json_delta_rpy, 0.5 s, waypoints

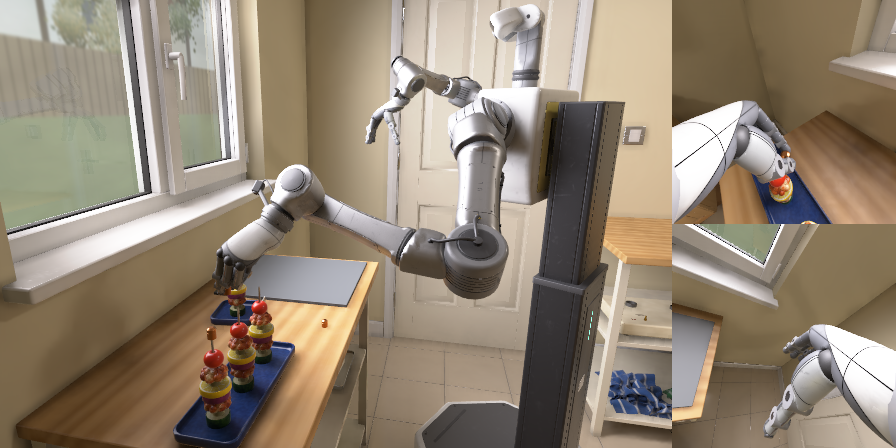R 559 -59 430, 0 0 -100, 100 0 0, 104, tips 9 -10 133, 25 112 135, 7 113 135, -11 113 131. L 278 784 214, 41 11 -90, 26 -97 0, 2, tips 16 -36 134, 18 -61 135, 7 -49 68, -11 -47 60. Base. Camera -397 1192 536, 67 -70 -26, -73 -69 -1

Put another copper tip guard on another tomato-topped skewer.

{"right": {"position": {"x": 0.0, "y": 0.0, "z": 0.1}}, "left": {"position": {"x": -49.9, "y": -26.4, "z": -5.5}, "rotation": {"roll": -0.3, "pitch": 0.0, "yaw": -7.1}, "grip": 0.00, "thumb": {"thumb_x": 1.0, "thumb_y": -11.3, "thumb_z": -3.7}, "index": {"index_x": 0.9, "index_y": 10.0, "index_z": -3.1}, "middle": {"middle_x": 0.0, "middle_y": 0.0, "middle_z": -0.2}, "ring": {"ring_x": -0.2, "ring_y": 0.8, "ring_z": 0.0}}}
